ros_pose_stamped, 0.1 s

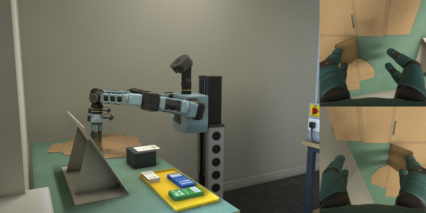R 619 -162 81, 7 -8 -99, 0 100 -8, 112, tips 19 -66 131, 19 73 128, -19 69 130, -19 -66 131. L 615 161 83, 7 8 -99, -2 100 7, 91, tips 19 37 131, 19 -70 129, -19 -67 131, -19 37 131. Base. Camera 590 1737 456, -20 -97 -13, -98 21 -1
right_pose: {position: {x: 0.6186, y: -0.1621, z: 0.0812}, orientation: {x: -0.004, y: 0.999, z: -0.041, w: 0.035}}
right_gripper: {position: 0.1117}
right_thumb: {thumb_x: 0.0186, thumb_y: -0.0659, thumb_z: 0.1311}
right_index: {index_x: 0.0186, index_y: 0.0733, index_z: 0.1277}
right_middle: {middle_x: -0.0186, middle_y: 0.0692, middle_z: 0.1297}
right_ring: {ring_x: -0.0186, ring_y: -0.0657, ring_z: 0.1312}
left_pose: {position: {x: 0.6155, y: 0.1606, z: 0.0828}, orientation: {x: -0.010, y: 0.999, z: 0.038, w: 0.035}}
left_gripper: {position: 0.0906}
left_thumb: {thumb_x: 0.0186, thumb_y: 0.0370, thumb_z: 0.1311}
left_index: {index_x: 0.0186, index_y: -0.0697, index_z: 0.1292}
left_middle: {middle_x: -0.0186, middle_y: -0.0668, middle_z: 0.1307}
left_ring: {ring_x: -0.0186, ring_y: 0.0371, ring_z: 0.1309}
base: {forward: 0.0000, left: 0.0000, turn_left: 0.000}

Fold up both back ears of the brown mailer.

right_pose: {position: {x: 0.6183, y: -0.1349, z: 0.0640}, orientation: {x: -0.007, y: 0.998, z: -0.043, w: 0.051}}
right_thumb: {thumb_x: 0.0186, thumb_y: -0.0658, thumb_z: 0.1312}
right_index: {index_x: 0.0186, index_y: 0.0690, index_z: 0.1299}
right_middle: {middle_x: -0.0186, middle_y: 0.0660, middle_z: 0.1314}
left_pose: {position: {x: 0.6161, y: 0.1340, z: 0.0636}, orientation: {x: -0.009, y: 0.998, z: 0.046, w: 0.049}}
left_gripper: {position: 0.0870}
left_index: {index_x: 0.0186, index_y: -0.0661, index_z: 0.1310}
left_middle: {middle_x: -0.0186, middle_y: -0.0671, middle_z: 0.1307}
left_ring: {ring_x: -0.0186, ring_y: 0.0368, ring_z: 0.1306}
base: {forward: -0.0002, left: 0.0000, turn_left: 0.000}
